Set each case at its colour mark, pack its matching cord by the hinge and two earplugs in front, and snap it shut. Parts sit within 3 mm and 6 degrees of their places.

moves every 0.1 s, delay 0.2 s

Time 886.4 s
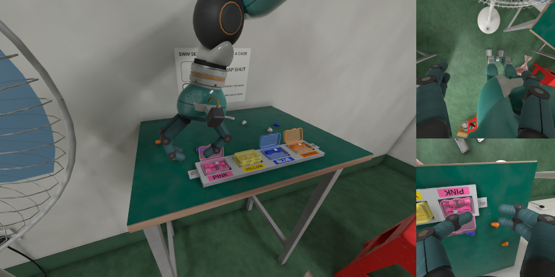C531 R491549314480598494407479471039t500471630i512527631m488527631e563453337 L443484225500600500571500571126t500575645i512426647m488426647e411412158 E455531

R509489503500538492500t500503500i500495500m500495500e497490499
R511494504499544491500t500506500i500496500e493494499
R511496504498545491500t500505499i500499499m500499499e493496500
R511498505497545492500t500507497i500497498m500497498e496498500
R512501505495545492500t500499500i500499500m500499500e499501500
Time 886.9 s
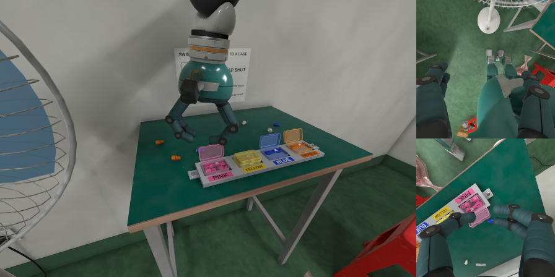C531 R496541315491600502405491530026t500477630i512519631m488519631e563448335 L443484225500600500571500571126t500575645i512426647m488426647e411412158 E455531

R512501506494546493500t500502499i500496499m500496499e505502500
R512505505493544494500t500500502i500500501m500500501e506503500
R509510504495534496500t500503500i500498500m500498500e505505501
R506512503497522498500t500500501i500502501m500502501e504505501
R504510501498511499500e502505501
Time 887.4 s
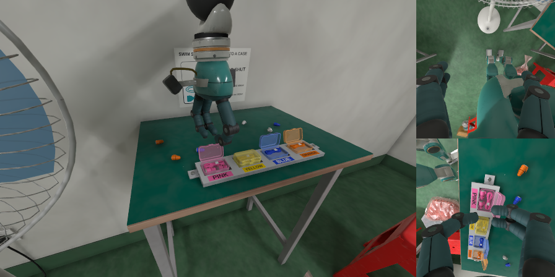C531 R502542317503600494451507587020t500480629i512517630m488517630e564448335 L443484225500600500571500571126t500575645i512426647m488426647e410412159 E455531

Re501501500
hold
hold
R496503511
R493505519
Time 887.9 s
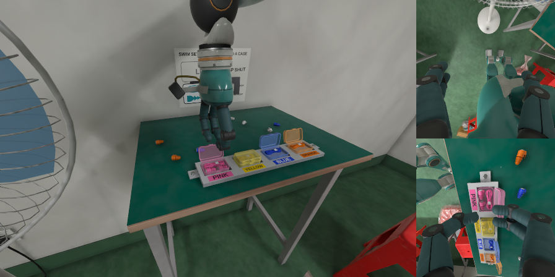C531 R504545318504599490470511595021t500480629i512518631m488519631e565449336 L443484225500600500571500571126t500575645i512426647m488426647e411412158 E455531

R495506514
R498505505
R499508503
R499511504
R499511503
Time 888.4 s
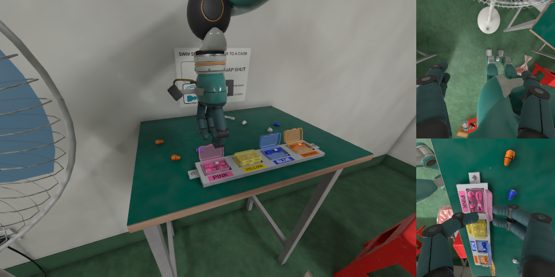C531 R502547323504599490470511595021t500480629i512518631m488519631e563451336 L443484225500600500571500571126t500575645i512426647m488426647e411412158 E455531

R500509500
R501506498
R501504497
R501502496
R501502496
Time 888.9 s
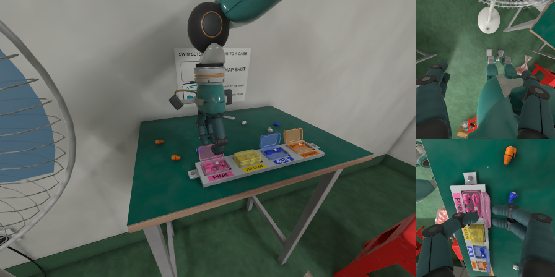C531 R502552324504599490470511595021t500480629i512518631m488519631e561453337 L443484225500600500571500571126t500575645i512426647m488426647e411412158 E455531

R502501497
R502500497
R501499496
R501499495
R501498496
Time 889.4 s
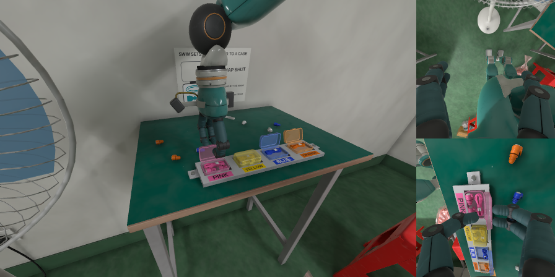C531 R502553322504599490470510595021t500480629i512518631m488519631e562454337 L443484225500600500571500571126t500575645i512426647m488426647e411412158 E455531

R502498496
R502498495
R502498493
R503498490
R503499488
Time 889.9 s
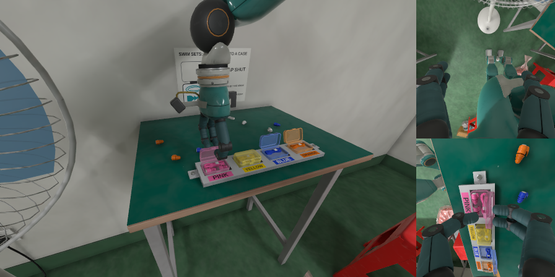C531 R503552320504599490470510595021t500480629i512519631m488519631e562453337 L443484225500600500571500571126t500575645i512426647m488426647e411412158 E455531

R503501489e500497500
R503503489e498498500
R504504490
R503506490
R502506493
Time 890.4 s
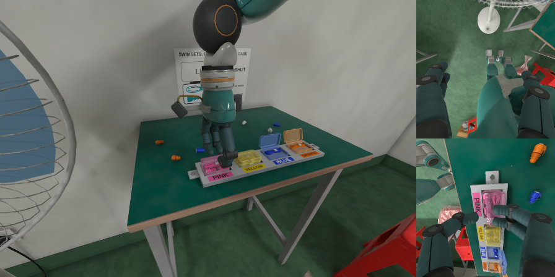C531 R505552314504599490470510595021t500480629i512519631m488519631e562453337 L443484225500600500571500571126t500575645i512426647m488426647e411412158 E455531

R501504496
R501503498
R501503499
R500503500
R500502500
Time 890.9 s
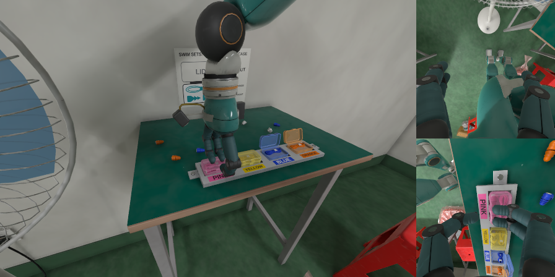C531 R506555311504599490470510595021t500480629i512519631m488519631e561454337 L443484225500600500571500571126t500575645i512426647m488426647e411412158 E455531

R500502500
R500502500
R500502500
R500503500
R500504500
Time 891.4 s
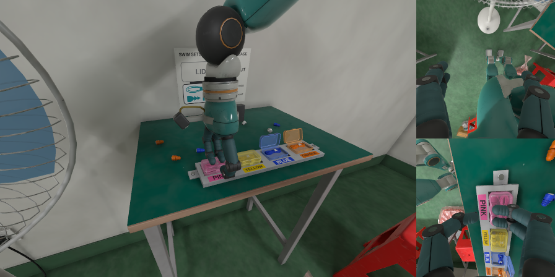C531 R506556311504599490470510595021t500480629i512518630m488518630e561455337 L443484225500600500571500571126t500575645i512426647m488426647e411412158 E455531

R500504499
R501505499
R501506499
R501507498499500500500i500502502
R501508498m500502503
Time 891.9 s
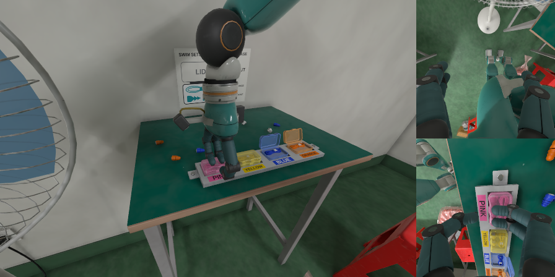C531 R506556311503600491470510595020t500480629i512517629m488517629e561455337 L443484225500600500571500571126t500575645i512426647m488426647e411412158 E455531

R501507498i500503503
Ri500504504m500503504
Rm500504504
Ri500505505m500504505
hold
R501505498i500505505m500505505
R501504497i500505505
R501503497i500505505m500505505
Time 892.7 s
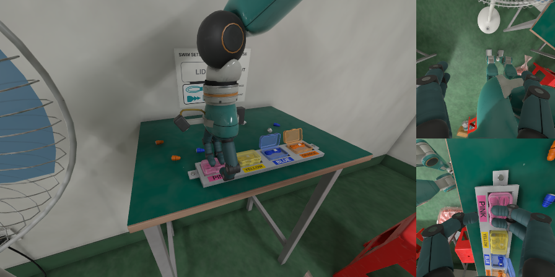C531 R506557311503600491470509595020t500480629i512517629m488517629e561456337 L443484225500600500571500571126t500575645i512426647m488426647e411412159 E455531

R501502497i500505504
R501502497
R501502497
R501501497m500502502
R501500498i500501501m500501501
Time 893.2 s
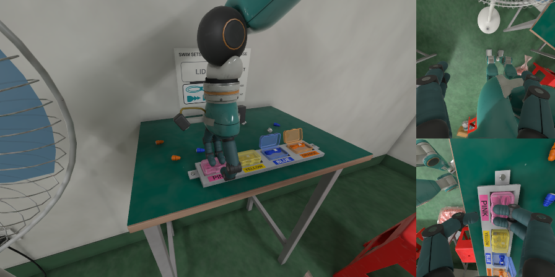C531 R506556310503600491470509595023t500480629i512520632m488520632e561455337 L443484225500600500571500571126t500575645i512426647m488426647e411412159 E455531

R501498498m500499500
R501496499i500499500
R500491500i500498498m500498498
R498486501i500497498m500498498
R490484506501503502500i500497498m500498498
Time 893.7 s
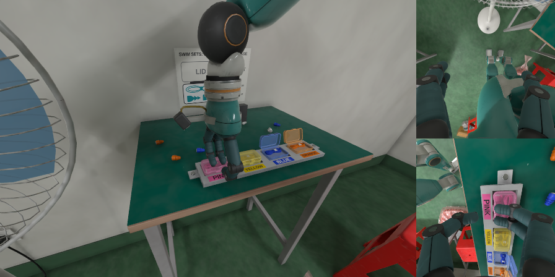C531 R507555309503599490470510595025t500480629i512522633m488521633e562454337 L443484225500600500571500571126t500575645i512426647m488426647e411412158 E455531

R480486512502506503500e495491499
R467492520503510505500i500499499e486495501
R458499525504513507500e480502502
R455507527505514508500e475508503
R457512526505514507500e473510502
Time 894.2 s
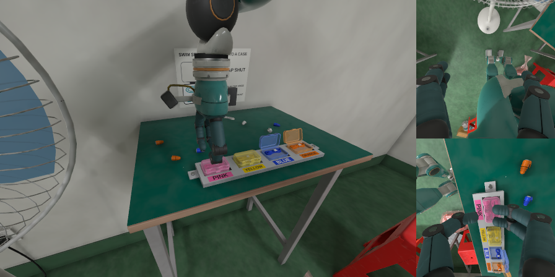C531 R500548313499600492475507597022t500480630i512519631m488519631e560451336 L443484225500600500571500571126t500575645i512426647m488426647e411412158 E455531

R468518519504511505500
R478517513503507504500
R491512505
R497504501
R500500500
